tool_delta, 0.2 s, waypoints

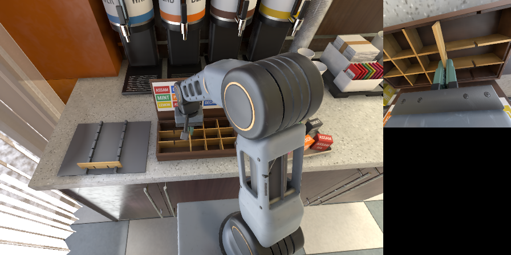R -9 566 415, 1 100 -5, -100 1 -8, 3. Base. Head -4 53. Camera 645, 0 80 60, 100 0 0

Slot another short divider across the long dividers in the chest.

R500500503500498500497 B500500500
